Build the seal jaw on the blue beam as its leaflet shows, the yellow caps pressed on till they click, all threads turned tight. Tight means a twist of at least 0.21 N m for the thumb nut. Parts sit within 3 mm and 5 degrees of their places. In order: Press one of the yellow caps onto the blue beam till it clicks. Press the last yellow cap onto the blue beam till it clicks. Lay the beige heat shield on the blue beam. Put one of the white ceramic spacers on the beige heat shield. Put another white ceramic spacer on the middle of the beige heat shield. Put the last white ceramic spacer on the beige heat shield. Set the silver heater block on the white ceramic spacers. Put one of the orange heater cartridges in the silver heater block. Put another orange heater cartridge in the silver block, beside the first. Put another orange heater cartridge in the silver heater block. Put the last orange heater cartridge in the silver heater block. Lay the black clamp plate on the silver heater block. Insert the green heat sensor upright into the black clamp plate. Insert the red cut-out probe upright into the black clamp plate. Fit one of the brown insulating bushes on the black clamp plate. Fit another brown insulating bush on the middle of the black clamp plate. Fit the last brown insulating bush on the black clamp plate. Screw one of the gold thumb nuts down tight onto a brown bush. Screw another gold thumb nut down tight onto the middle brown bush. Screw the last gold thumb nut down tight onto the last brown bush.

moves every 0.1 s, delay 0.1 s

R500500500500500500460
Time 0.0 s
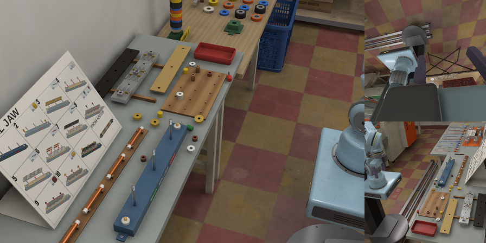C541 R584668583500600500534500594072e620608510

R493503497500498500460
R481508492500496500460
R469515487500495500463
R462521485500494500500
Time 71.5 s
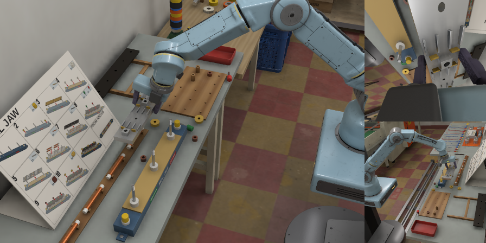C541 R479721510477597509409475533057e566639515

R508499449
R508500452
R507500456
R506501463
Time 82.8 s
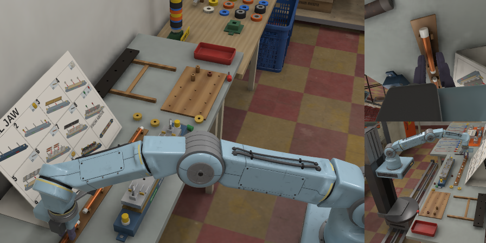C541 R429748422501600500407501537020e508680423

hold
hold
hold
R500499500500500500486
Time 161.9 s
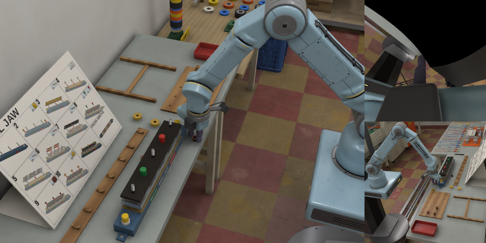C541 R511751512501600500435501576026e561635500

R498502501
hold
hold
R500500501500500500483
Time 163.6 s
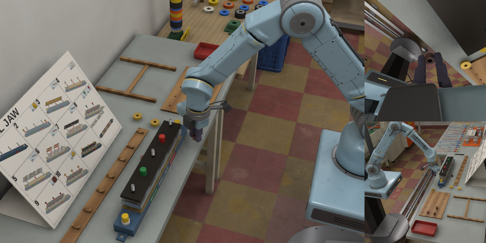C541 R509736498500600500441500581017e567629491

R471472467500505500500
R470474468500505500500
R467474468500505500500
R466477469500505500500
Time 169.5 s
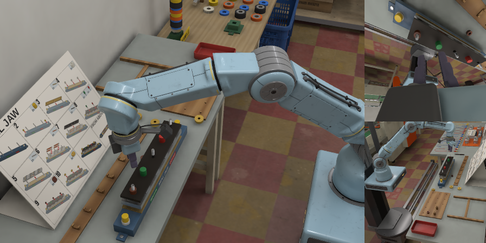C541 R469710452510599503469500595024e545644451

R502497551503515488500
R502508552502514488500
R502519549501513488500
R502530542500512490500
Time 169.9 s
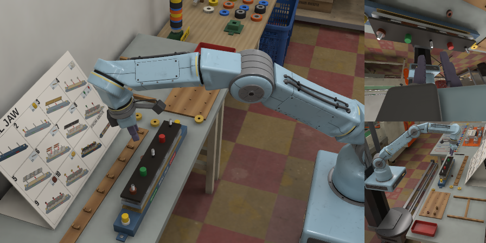C541 R469709471525597503487500599027e538653461

R501539533500510492500
R502545525500508493500
R501547518500506495500
R501544510500504497500
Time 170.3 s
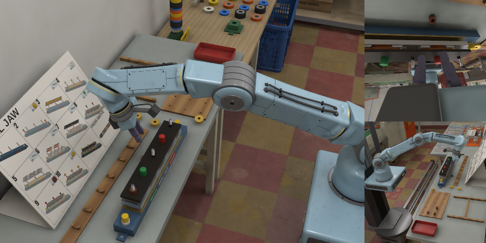C541 R470727487539592498504500600027e530667471

R500537506500503498500
R500528502
R500520501
R500510500
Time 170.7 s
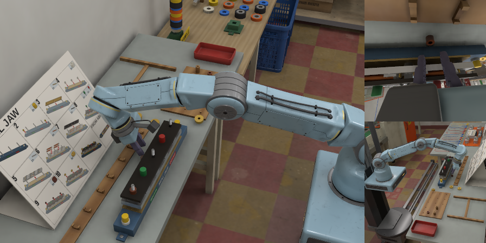C541 R470742490541591497508500600027e527676474

hold
R500500500
hold
hold
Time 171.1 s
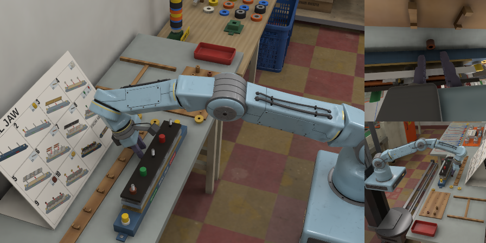C541 R470744490541591497508500600027e527677474

R500504500
R500508500
R500511500
R501512501500501500500
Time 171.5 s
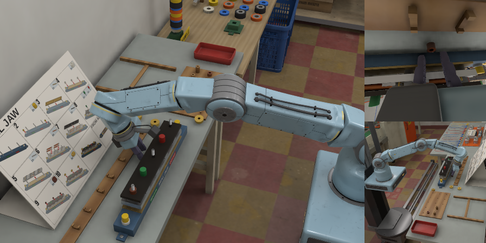C541 R470746490541591497508500600027e526678474

R501511501
R500508502
R500505502
R500503502
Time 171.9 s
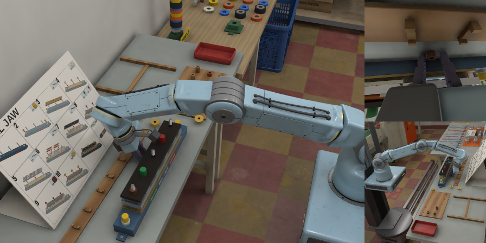C541 R470750490541591496509500600027e526680474

hold
hold
R500500500500500500482
hold
hold
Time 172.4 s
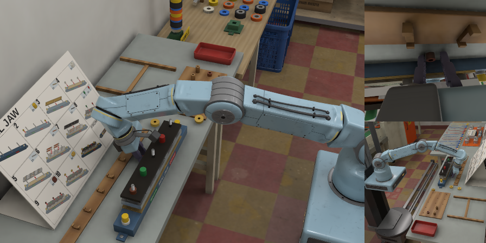C541 R470751490541591496509500600025e526681475

hold
hold
hold
R500498501
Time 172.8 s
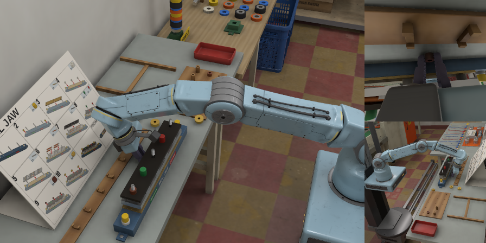C541 R470751490541591496509500600016e526681475

R500491504
R499482507
R499470509
R501460509
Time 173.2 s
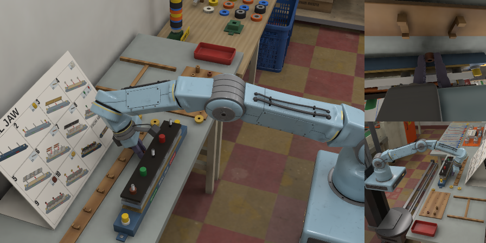C541 R470745492541591496509500600016e526679475

R504456501
R507458491
R510463478e511469480
R513471470
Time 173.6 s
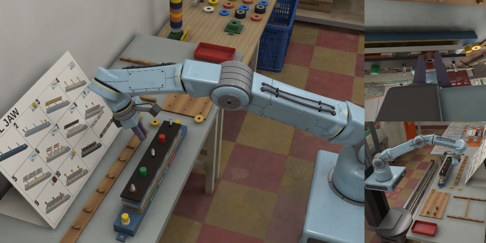C541 R472727491541591496509500600016e529670475

R513480468
R511487470
R509496474
R507502480
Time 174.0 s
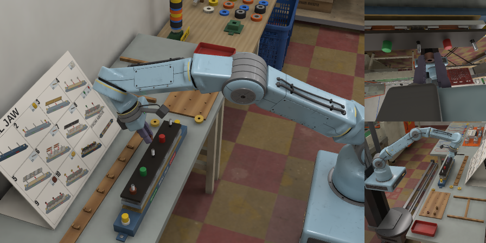C541 R477719480541591496509500600016e535657465

R504506488
R501506495
R500504498
hold
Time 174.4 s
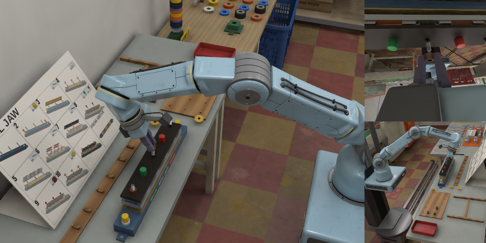C541 R479721474541591496509500600016e536655462

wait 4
R500500501
hold
R500500501
hold
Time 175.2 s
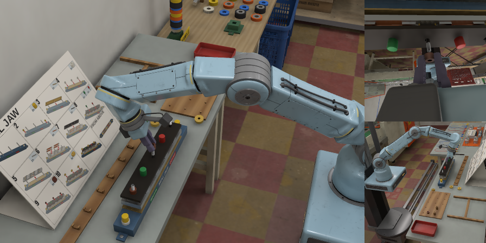C541 R479721474541591496509500600016e536655462

hold
R500502500
R500504501
R501508501
R501511501
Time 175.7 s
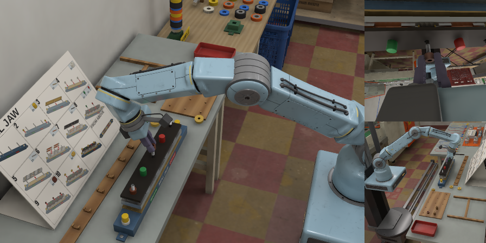C541 R479723474541591496509500600016e536655462

R500515500
R500517500
R500513500
R500507500
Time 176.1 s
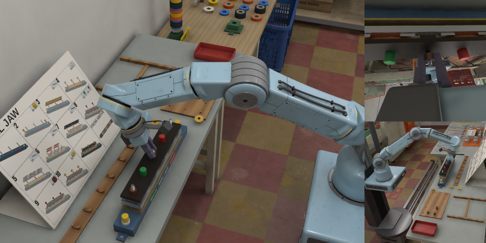C541 R479729474541591496509500600016e535657462

R500503500
hold
hold
R500501501500500500510
R500501501500500500508
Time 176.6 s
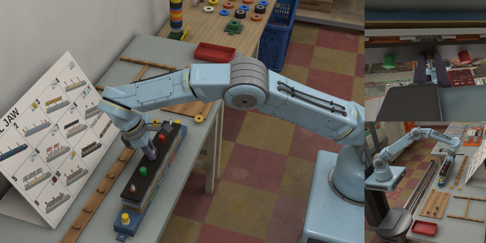C541 R479730474541591496509500600016e535658462

hold
hold
R500498500
R500495499
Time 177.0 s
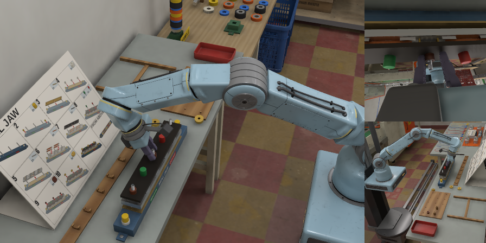C541 R479730474541591496509500600026e535658462

R500487499
R500476499
R501470504500501500500
R504469512500503502500
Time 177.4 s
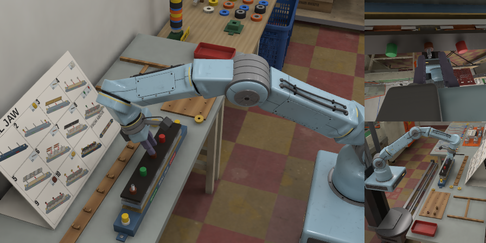C541 R479723474541591496509500600024e536656462

R509477525501506503500
R515490537501509504500
R517502545501509504503
R518506548501509505503
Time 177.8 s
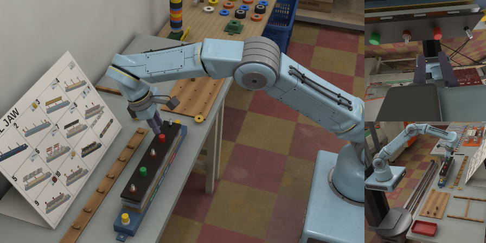C541 R484715487536593493519500598024e541648467

R518508549501509505500e510489518
R519509548501508504500
R519509549502508504500
R519509550502509504500
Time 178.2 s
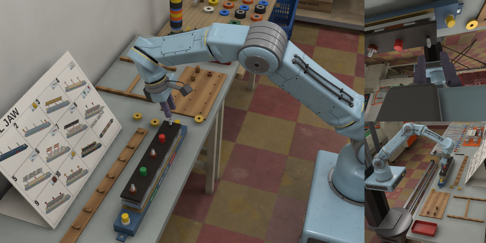C541 R491719508528595491532500595027e545643475

R518510550502509504500
R518511548502508504500
R519511547502507504500
R519511549503508504500
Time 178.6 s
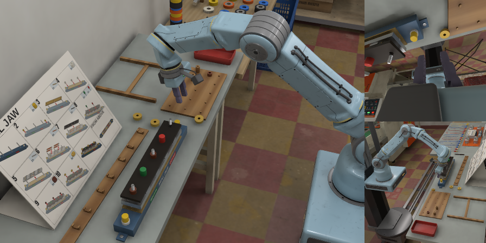C541 R499723529521597490544500590027e548642486

R518511549503508504500
R518511548502508504500e503508524
R518512548502508504500
R518513549503508504500
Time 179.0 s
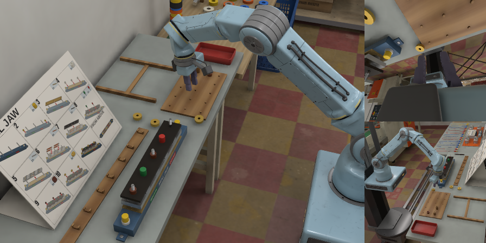C541 R506728548515598491553500585027e549645497

R518512549503508504500
R518512548503508503500
R519513548503508503500
R518513546503509504500
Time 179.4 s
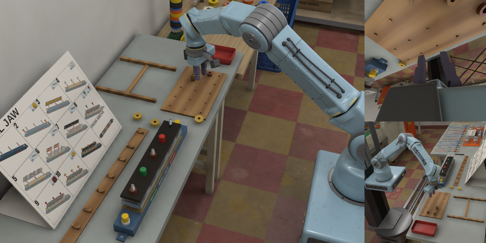C541 R514733570509599493563500578027e551650511

R517513544504509504500
R515514541504508503500
R512512533503507502500
R509510524503506502500
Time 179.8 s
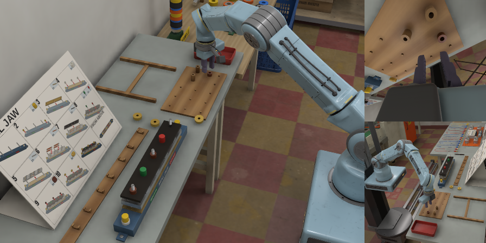C541 R522740591503600498573500568027e554658523

R505507514502504502500
R502503505
hold
hold
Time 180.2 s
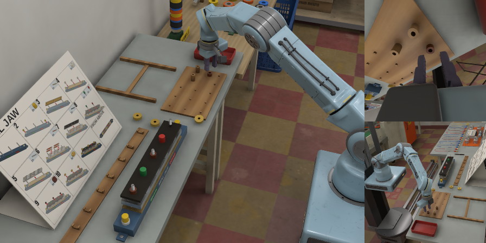C541 R524742596500600500576500564027e556661528

R499504500
R499509500
R499512499
R500512499
R501511500
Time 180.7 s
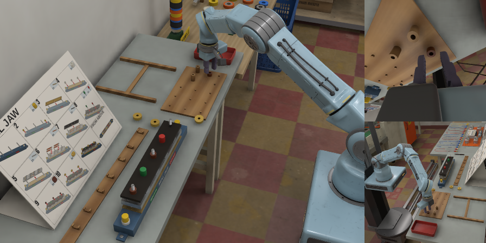C541 R523746596501600500576500565027e555663528

R502509502
R502505502
R501503501
hold
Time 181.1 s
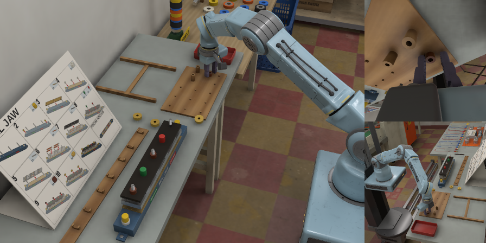C541 R524749597500600500576500564027e555665529

hold
R500500500500500500482
hold
hold
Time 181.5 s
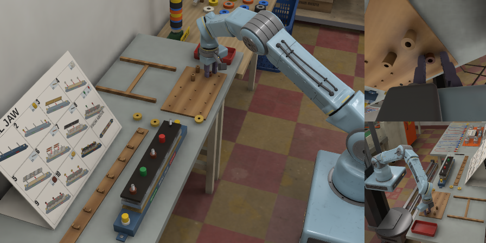C541 R524750597500600500576500564025e555665529

hold
R500498499
R498492494500498500500e497494492
R494484485500496500500
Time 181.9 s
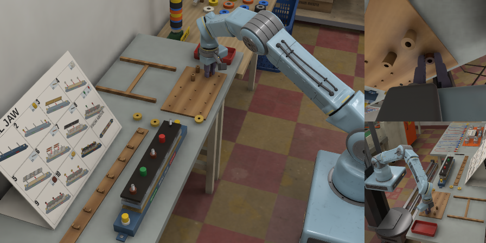C541 R524750597500600500576500564016e555664529

R488478472500495500500
R485476461500493500500
R482476454500492500500
R481478452500492500500
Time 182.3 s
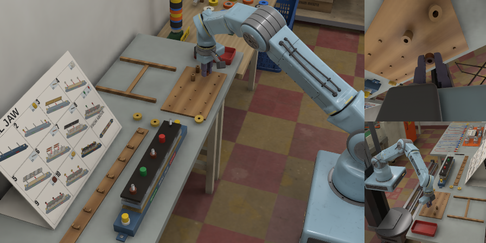C541 R520741586500600500571500570016e553655520

R481479452500493499500
R482481452500493499500
R481481451499492500500
R481482452499493500500
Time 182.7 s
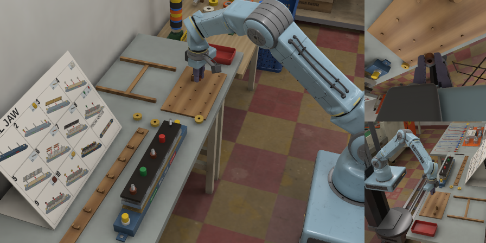C541 R513733567501600500564499577016e553644504

R480483451500493500500e500484466
R481484450500492500500e500486466
R481485451500492500500
R481486450500493500500
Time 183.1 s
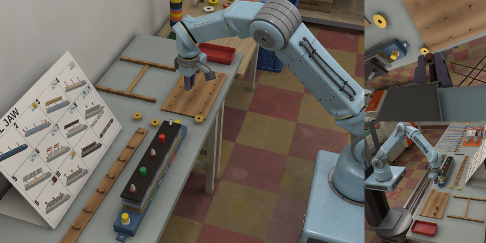C541 R504724543500600500554500584016e554636490

R480487450500493499500
R481489451499492499500
R482494455499493500500
R485498461500494500500
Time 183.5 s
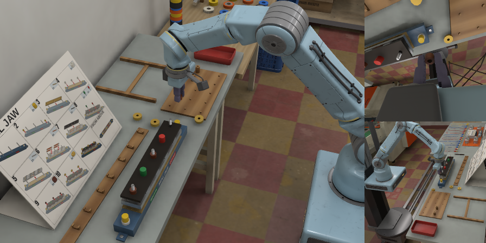C541 R497719524501600500545499589016e555632478

R488503469500494500500
R491508477500495500500
R495511488500497500500
R498509495
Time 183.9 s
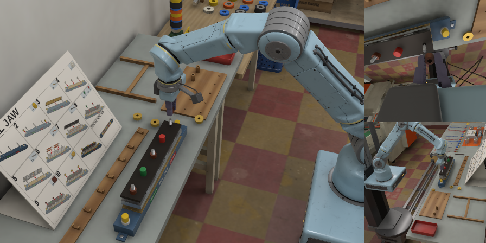C541 R491720507501600500536499593016e554632471

R499505499
R500502500
hold
hold
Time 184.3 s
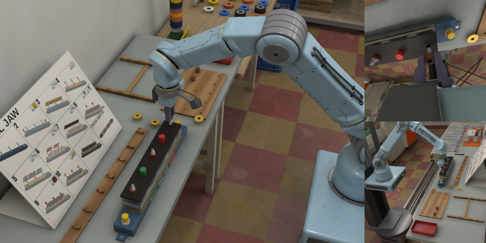C541 R490722506501600500535499594016e553633471

R500501500
R499503501
R499505501
R500505501
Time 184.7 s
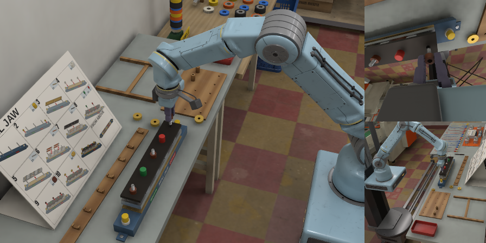C541 R490723506501600500535499594016e553634471

R500504500
R500505500
R500504500500499500500
hold
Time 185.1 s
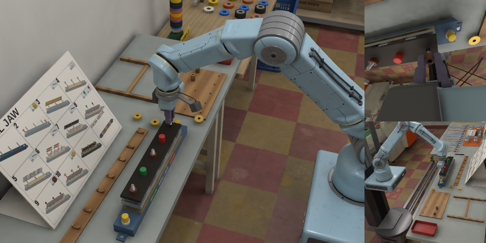C541 R490725506501600500535499594016e552634471

R500499500
hold
R500501500
R500506500
R500511500
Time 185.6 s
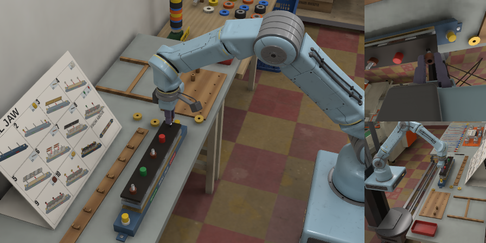C541 R490726506501600500534499594016e552634471

R500513500
R500511500
R500508500
R500510500
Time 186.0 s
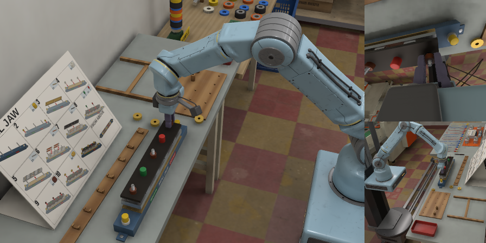C541 R490729506500600500534499594016e551636472

hold
hold
R500501501500500500510
R500501501500500500508
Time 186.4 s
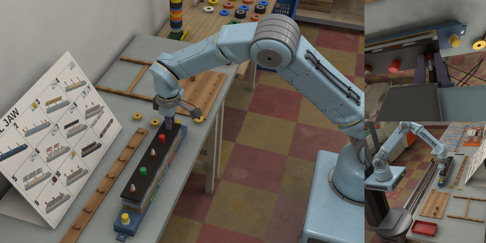C541 R490731506501600500534500594016e550637472

hold
hold
hold
R500498500
R500494499
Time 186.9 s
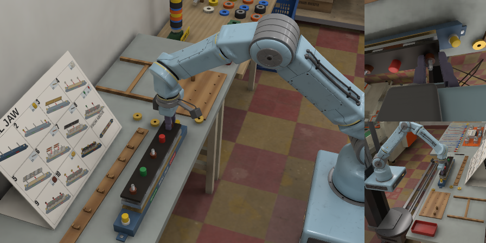C541 R490731506501600500534500594024e550637472

R500483499
R499473500e508492495
R499466501
R498466503500499500500
